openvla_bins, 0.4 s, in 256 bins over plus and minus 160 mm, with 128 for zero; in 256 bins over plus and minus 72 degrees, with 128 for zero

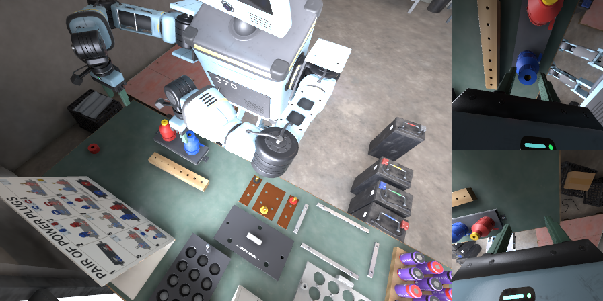R -398 -195 793, -3 53 85, -86 -45 25, 70. L -133 -58 780, -3 52 85, 51 -73 46, 46. Base. Camera 754, 3 -53 -85

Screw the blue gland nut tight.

128 128 128 128 128 128 162 128 128 128 128 122 118 100 128 128 128
